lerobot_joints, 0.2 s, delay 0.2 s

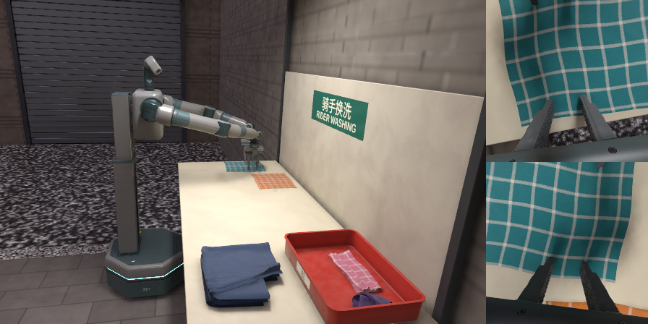R joints 76 2 -94 42 -91 72 -46, 760 5 22, 1 12 -99, 100 -7 0, 49. L joints 76 20 -93 48 -88 73 -67, 774 199 22, -1 -12 -99, -100 7 1, 49. Torso joints 752. Base. Camera 177 -2274 775, 21 93 -29, 98 -21 4
{"right_j1.pos": 76.1, "right_j2.pos": 1.8, "right_j3.pos": -93.8, "right_j4.pos": 42.3, "right_j5.pos": -91.4, "right_j6.pos": 71.7, "right_j7.pos": -45.6, "right_grip.pos": 38, "left_j1.pos": 76.4, "left_j2.pos": 20.4, "left_j3.pos": -93.0, "left_j4.pos": 48.3, "left_j5.pos": -87.9, "left_j6.pos": 73.0, "left_j7.pos": -66.8, "left_grip.pos": 38, "t1.pos": 751.9, "forward.pos": 0.0, "left.pos": 0.0, "turn_left.pos": 0.0}

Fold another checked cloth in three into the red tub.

{"right_j1.pos": 75.8, "right_j2.pos": 1.5, "right_j3.pos": -93.9, "right_j4.pos": 41.6, "right_j5.pos": -91.5, "right_j6.pos": 71.3, "right_j7.pos": -46.0, "right_grip.pos": 38, "left_j1.pos": 76.1, "left_j2.pos": 20.4, "left_j3.pos": -93.1, "left_j4.pos": 48.3, "left_j5.pos": -88.1, "left_j6.pos": 72.6, "left_j7.pos": -66.8, "left_grip.pos": 38, "t1.pos": 751.9, "forward.pos": 0.0, "left.pos": -0.1, "turn_left.pos": 0.0}
